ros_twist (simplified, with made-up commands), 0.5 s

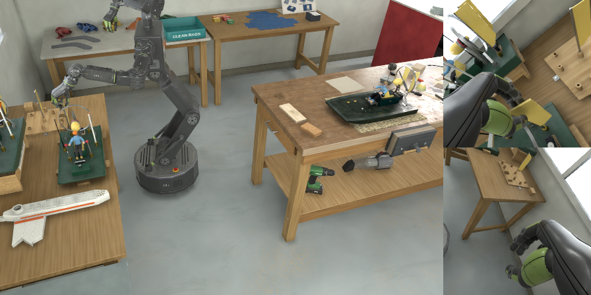R 302 -362 295, 0 0 -100, 58 82 0, 24, tips 15 28 124, 24 66 125, 6 66 125, -10 40 66, -22 39 60. L 461 548 226, 4 1 -100, -98 -19 -4, 13, tips 15 -32 125, 24 -60 125, 6 -61 126, -10 -41 66, -22 -39 59. Base. Camera -189 2244 1231, -9 -78 -62, -99 11 1

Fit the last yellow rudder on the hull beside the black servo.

right_twist: {linear: {x: -0.001, y: 0.001, z: 0.000}, angular: {x: 0.00, y: 0.00, z: 0.00}}
right_gripper: {position: 0.024}
right_thumb: {thumb_x: 0.000, thumb_y: 0.000, thumb_z: 0.000}
right_index: {index_x: 0.000, index_y: 0.000, index_z: 0.000}
right_middle: {middle_x: 0.000, middle_y: 0.000, middle_z: 0.000}
right_ring: {ring_x: 0.000, ring_y: 0.000, ring_z: 0.000}
right_little: {little_x: 0.000, little_y: 0.000, little_z: 0.000}
left_twist: {linear: {x: 0.070, y: -0.067, z: 0.096}, angular: {x: 0.00, y: 0.01, z: 0.00}}
left_gripper: {position: 0.017}
left_thumb: {thumb_x: 0.000, thumb_y: 0.004, thumb_z: 0.000}
left_index: {index_x: 0.000, index_y: -0.005, index_z: 0.000}
left_middle: {middle_x: 0.000, middle_y: -0.003, middle_z: 0.000}
left_ring: {ring_x: 0.000, ring_y: 0.000, ring_z: 0.000}
left_little: {little_x: 0.000, little_y: 0.000, little_z: 0.000}
cmd_vel: {linear: {x: 0.000, y: 0.000}, angular: {z: 0.000}}
